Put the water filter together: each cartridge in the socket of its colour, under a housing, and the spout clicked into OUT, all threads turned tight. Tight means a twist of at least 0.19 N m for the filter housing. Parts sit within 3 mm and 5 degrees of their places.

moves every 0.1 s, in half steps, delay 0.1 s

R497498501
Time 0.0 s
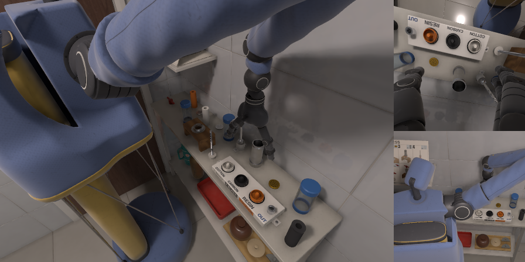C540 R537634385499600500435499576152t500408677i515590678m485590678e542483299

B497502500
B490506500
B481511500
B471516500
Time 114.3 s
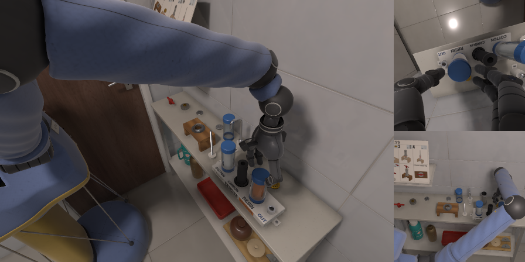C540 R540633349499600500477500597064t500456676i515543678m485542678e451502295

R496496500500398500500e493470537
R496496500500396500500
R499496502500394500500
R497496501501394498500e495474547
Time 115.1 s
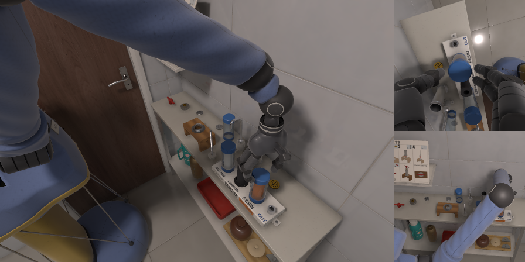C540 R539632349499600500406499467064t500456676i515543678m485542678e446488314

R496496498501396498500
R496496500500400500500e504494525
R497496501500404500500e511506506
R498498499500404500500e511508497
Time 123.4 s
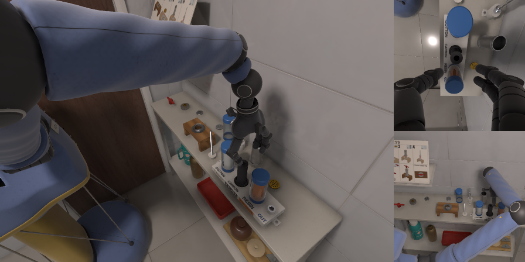C540 R531627366511599500577491563069t500453676i515545678m485545678e450506288

R476488557488402489500
R477486558484402487500e489462542
R479486559483402486500e502484526
R477486558482404488500e509498516
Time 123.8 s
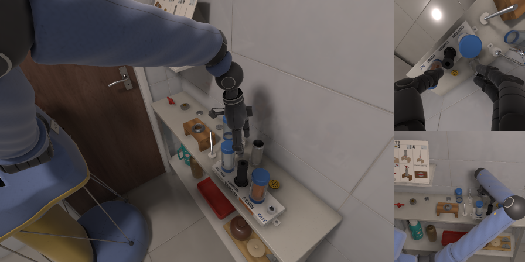C540 R527625378519598502513496599069t500453676i515545678m485545678e447498296

R478488557480404487500e517512511
R477488558478404486500e517510514
R479488559475406487500e524516515
R476490560474406486500e521506525
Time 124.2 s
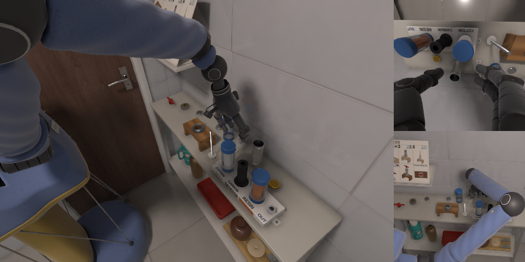C540 R523623391527596503444513582069t500453676i515545678m485545678e449497300

R476492560471406486500e523510524
R474490561469406485500e528514524
R476494560467408485500e528514529
R478496561467408485500e531518531
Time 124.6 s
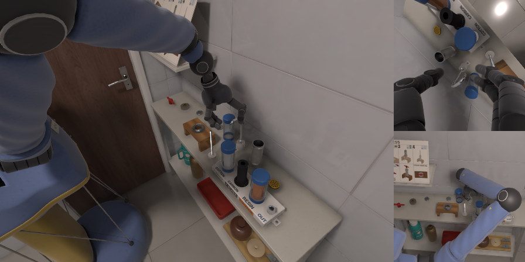C540 R519621404534594504408532521069t500453676i515545678m485545678e454498307

R476498560465410485500e530516537
R478500561463410484500e534520539
R479504564461410483500e534520546
R481508565459410482500e533518552
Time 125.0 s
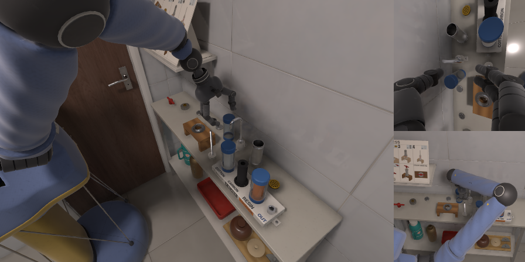C540 R515621418541591505423538449069t500453676i515545678m485545678e459500316

R482510563458414482500e520502563
R484514562457416483500e510492574
R490524561458422484500e529520564
R503538554462432486500e560566544
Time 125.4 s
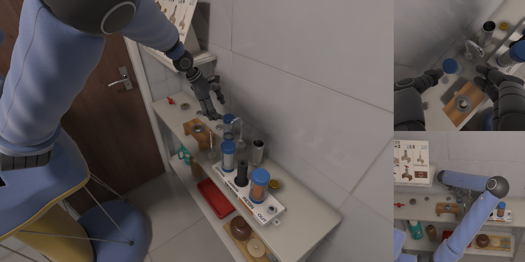C540 R512624432549587506477519405069t500453676i515545678m485545678e463499331

R512540536473452490500e562576525
R508522515489478496500e535546507
Re513516498
R492494502501498498500
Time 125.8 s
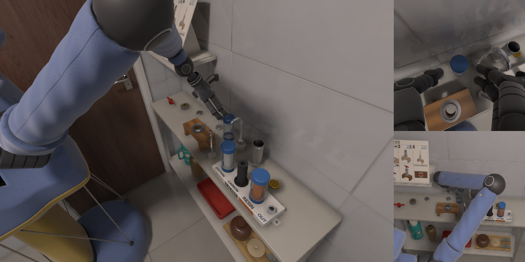C540 R514632440552585506513499401069t500453676i515545678m485545678e473510338

hold
R497498501
hold
R500500500
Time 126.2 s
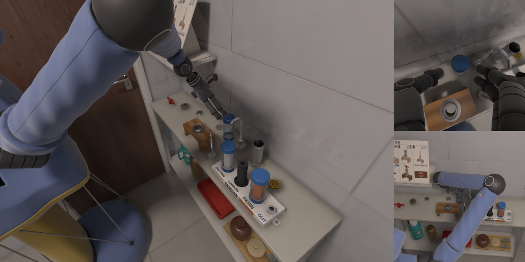C540 R514631440553585507514499401069t500453676i515545678m485545678e473510338

R511518501
R523540503
R531552506
R533552507e527542513
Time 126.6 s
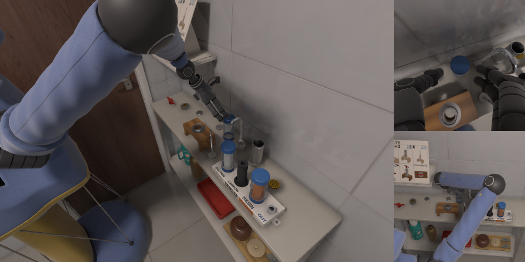C540 R516636440552585507514500401069t500453676i515545678m485545678e475512339

R525542504e523538508
R518530501e518530505
R507514499501500498500
hold
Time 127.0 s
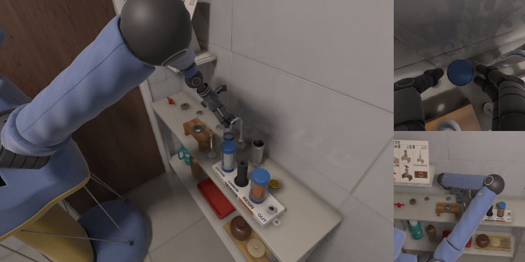C540 R523646441552585507514499401069t500453676i515545678m485545678e479519342

R497496501
hold
Rt500503501i500497500m500496500
Rt500505500i500495500m500495500
R497494501m500495500
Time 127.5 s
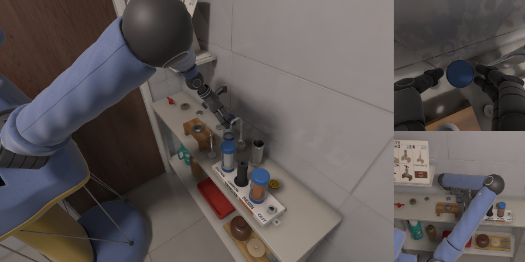C540 R523647441553585507514500401069t500453676i515545678m485545678e480519342

Rt500505500i500495500m500494500
Rt500505500i500495500m500494500
Rt500505500i500495500m500494500
Rt500505500i500495500m500494500
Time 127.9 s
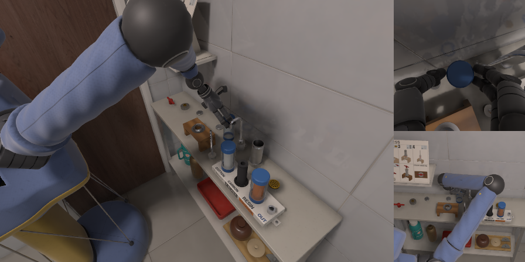C540 R523647441553585507514500401058t500459677i515540678m485539679e479519342

Rt500501500i500495500m500499500
Ri500499500
Rt500506499i500496499m500495499
Rt500512497i500493498m500490497
Rt500517496i500489497m500486497
Rm500487497
R496486500i500489498
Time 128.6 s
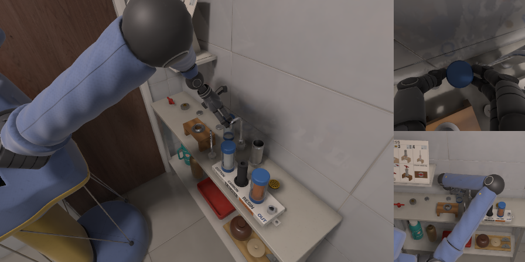C540 R523647441553585507514500401050t500463676i515535678m485535678e479519342

R492472498m500487497
R483444493500502500500
R473418487500506500500e476468473
R460394481500508500500e467458468
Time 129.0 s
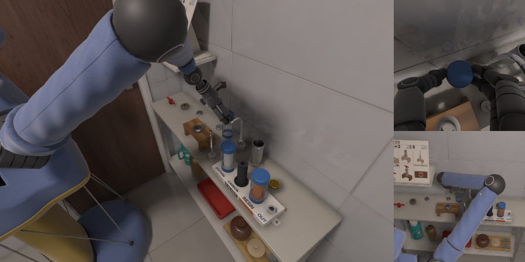C540 R521639440553585507513500401050t500463676i515535678m485535678e477516340

R451386473500508500500e458450464
R449384463500510500500e455448457
R452390451499512502500e454456450
R459400432499514502500e456468435
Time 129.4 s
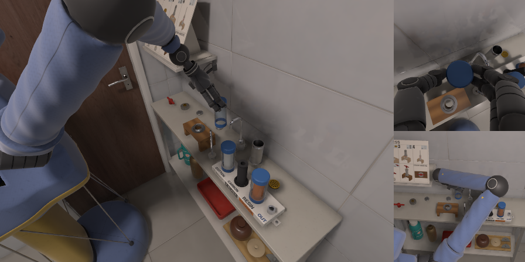C540 R512615433553584504506501400050t500463676i515535678m485535678e468504331

R469412415497514501500e460482419
R486430397497514501500
R500448384499514502500
R516468379499514502500
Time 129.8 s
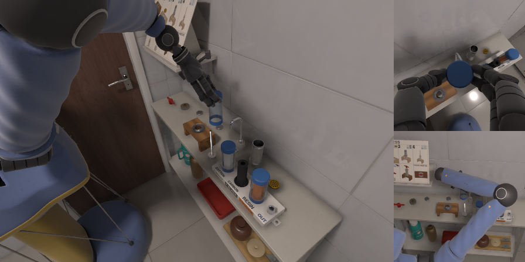C540 R507598414553585499497500400050t500463676i515535678m485535678e458500314

R529480379497514501500e476532402
R540492381497514501500e471526411
R546500382497514501500e466524416
R553518390497516501500e458504439
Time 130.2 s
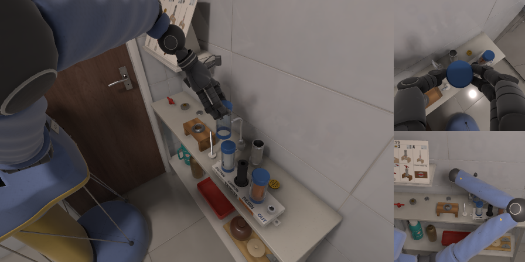C540 R514595387552585494488500401050t500463676i515535678m485535678e451506291

R558536402498518499500e450474471
R549552431496516498500e462456507
R536558463498512499500e481458531
R519542485498508499500e496478525
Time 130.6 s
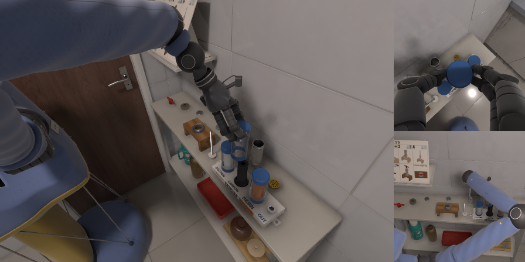C540 R525604370550586488477499403050t500463676i515535678m485535678e442502284

Re502496508
R498500495
hold
hold
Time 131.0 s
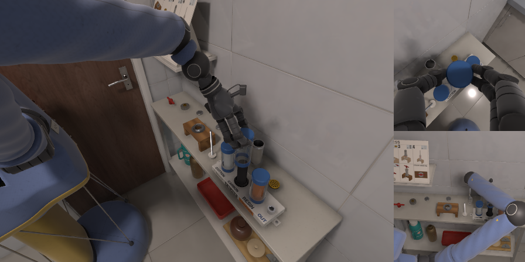C540 R527609368550585486474499403050t500463676i515535678m485535678e441498288

hold
R496496503
R495496504
hold
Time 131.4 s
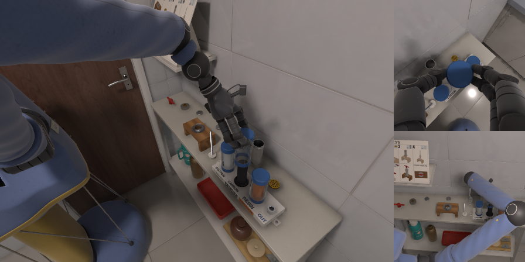C540 R527609368550585486474499403050t500463676i515535678m485535678e441498288

hold
hold
R500510500501500498500
R503526499500500496500
R501546498
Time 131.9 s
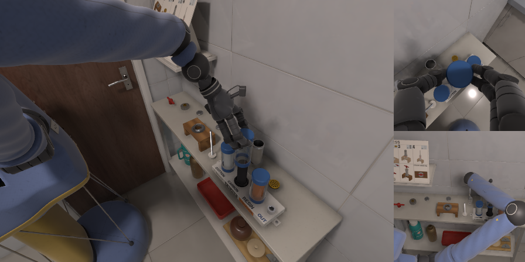C540 R527610368551585486474500403050t500463676i515535678m485535678e442498288

R499562502
R497570501
R496570500
R496564500
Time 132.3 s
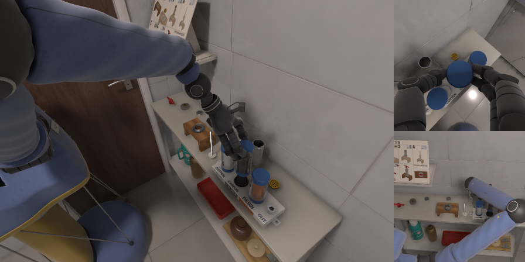C540 R528625368552585486474499403050t500463676i515535678m485535678e448503290

R496554500
R496532500
hold
hold
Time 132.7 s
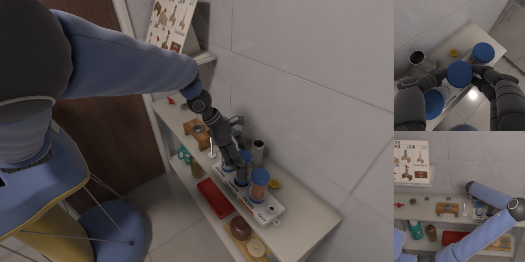C540 R528635368552584486474499403050t500463676i515535678m485535678e454508292

hold
hold
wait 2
R496496498
hold
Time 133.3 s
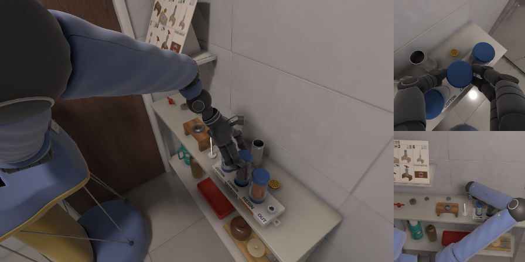C540 R528635368552585486474500403050t500463676i515535678m485535678e454508292

hold
R497496501
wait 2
R496500498
R496504498
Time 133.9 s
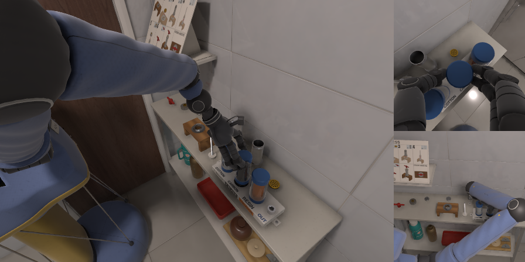C540 R528635368552584486474500403050t500463676i515535678m485535678e453508291

R497506501
R497506501
R497504501
R498502499498508499500
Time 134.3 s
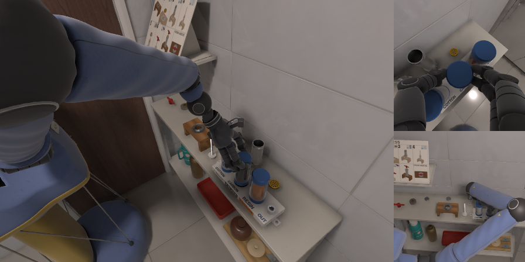C540 R527637368552585486474500403049t500463676i515535678m485535678e454509292

R500500500500522500500
R501500503500536500500
R501500503500546500500
R501500503500552500500
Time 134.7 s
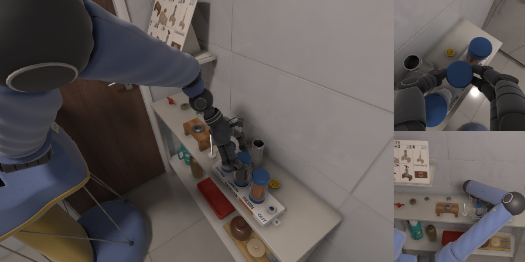C540 R527637368549585479460500408049t500463676i515534678m485535678e457505301

R502498501500554500500
R502498501498556499500
R502498501498556499500
R502498501500554500500
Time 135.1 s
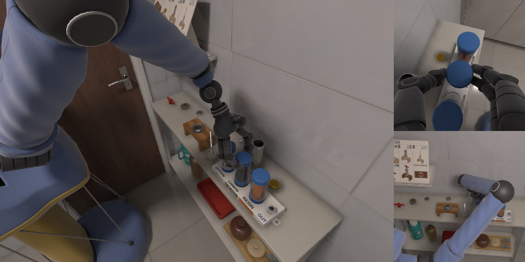C540 R528637368535584459425499434049t500463676i515535678m485535678e462501320

R503498499500554500500
R503498499500554500500
R503498499500552500500e516508566
R503496499500540500500e505496562
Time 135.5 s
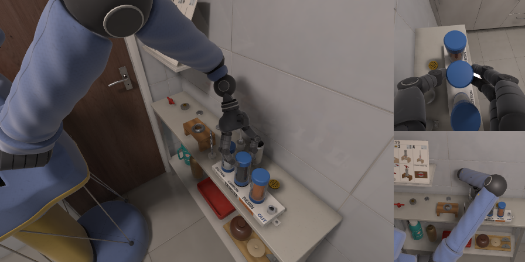C540 R528637368519585450407499464049t500463676i515535678m485535678e467503333

hold
hold
hold
Rt500507499i500494499m500493499
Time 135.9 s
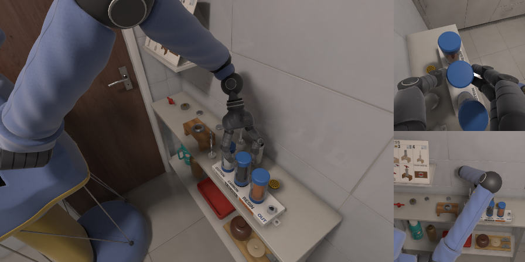C540 R528637368510585447402499481049t500463676i515535678m485536678e467501341

Rt500499500i500499500m500499500
Rt500498500i500501500m500501500
R498496499t500497500i500503500m500503500
Rt500497500i500504500m500504500
R498494499499498502500t500495500i500506500m500506500
R497482501505482512500
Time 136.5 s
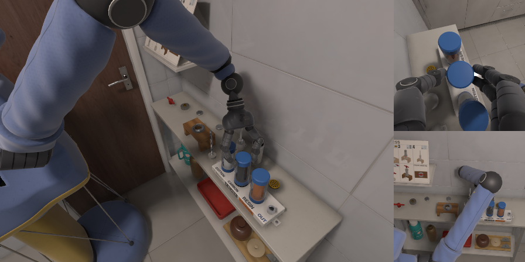C540 R528637368509585447402499481057t500460676i515539678m485539678e467501341

R497470501510460524500m500503500
R497468501513440534500i500501500
R498474504516428541500
R501476507515422540500
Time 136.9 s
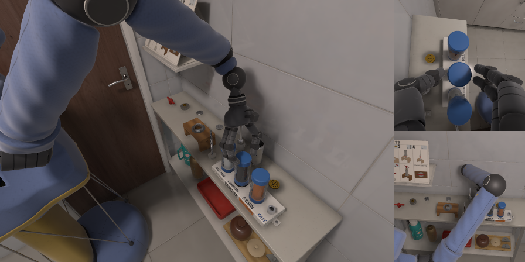C540 R528633369508589455412486455064t500457676i515542678m485543678e463498333

R501474510514418537500
R500472509512414532500
R499474502512414529500
R501480494512412527500
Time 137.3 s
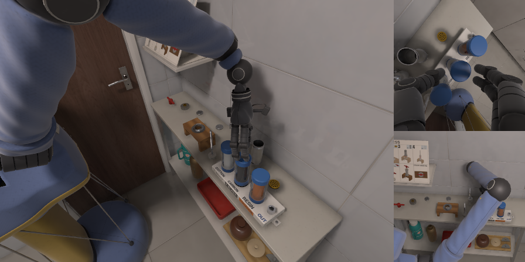C540 R529628371505596471469474408064t500456676i515542678m485543678e457495324

R502488488514412524500
R500496484516410520500
R498500483517408519500e489512441
R495502488517408514500
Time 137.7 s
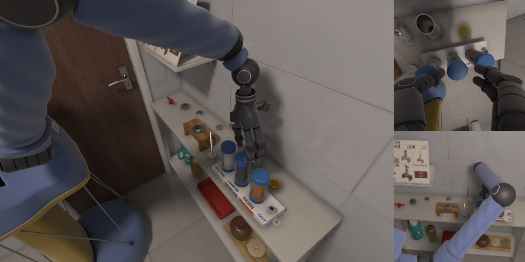C540 R530626368503599485538485409064t500456676i515542678m485543678e452493314

R491508495519408511500
R489522499516426509500
R494538499510458503500
R497534501504482500500
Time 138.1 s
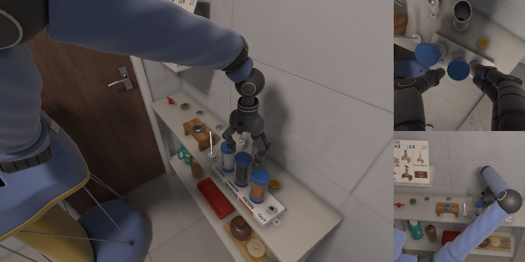C540 R528630368500600499583499445064t500456676i515542678m485543678e449495304

R496516500
hold
R496494500
hold
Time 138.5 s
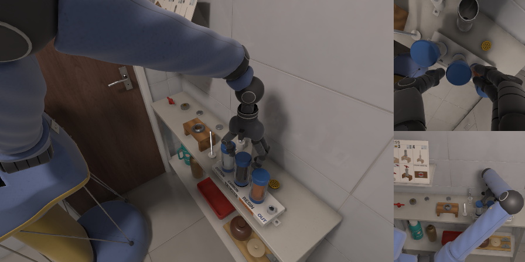C540 R528634368500600500586500449064t500456676i515542678m485543678e451498302

hold
Rt500505500i500495500m500495500
R497500501
Rt500505500i500495500m500495500
Rt500499500i500494500m500494500
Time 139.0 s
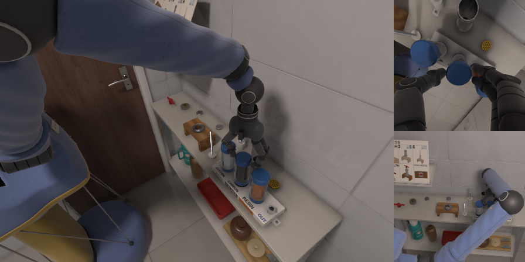C540 R528634368500600500586500448057t500459677i515539678m485539678e451498302

Ri500494500m500494500
Ri500494500m500494500
Ri500494500m500494500
R497496501500504500500i500499500m500499500
R497496501500520500500t500505499i500497499m500496499
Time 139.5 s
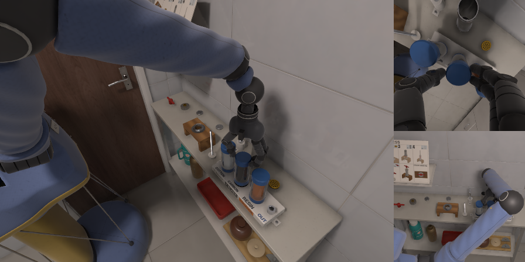C540 R528634368500600500586500448053t500458677i515533679m485534679e451498302

R496498500500542500500t500510498i500494498m500493498
R496498500500568500500t500513497i500491497m500490497
R496496500500590500500t500512498
R496496500500598500500t500512498i500490498m500489497
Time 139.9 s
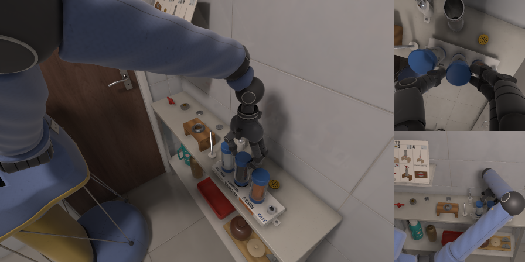C540 R528635368500600500572500431050t500460676i515532678m485533678e452500300

R497496501500598500500e521542470
R497496501501598498500
R497496501501598498500
R496496503500596500500
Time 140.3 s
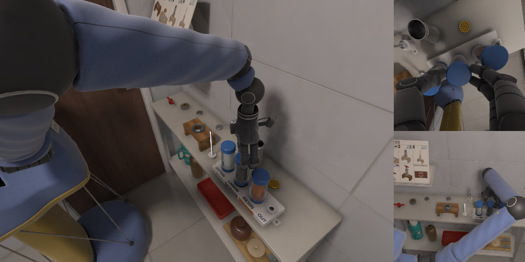C540 R528635367500600500498500400049t500460676i515531678m485533678e455508293

R498496504500596500500
R499496502500596500500
R499496502500596500500
R499498502500598500500
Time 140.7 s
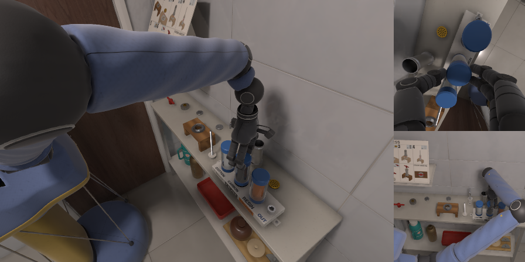C540 R528635367500600500439500421049t500461676i515532678m485533678e457514290

R499496502501598498500
R499496502501596498500
R499498502500596500500
R499498502500596500500
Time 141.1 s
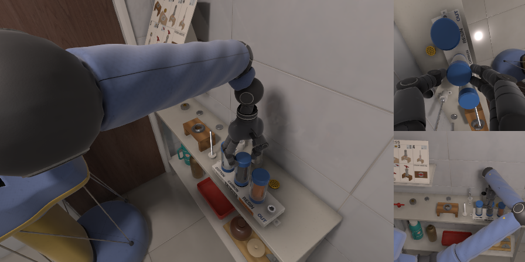C540 R528635367500600500400500491049t500461676i515532678m485534678e459519286

R501496503501596498500e514534487
R502496501501598498500
R502498501500598500500
R500498500500596500500
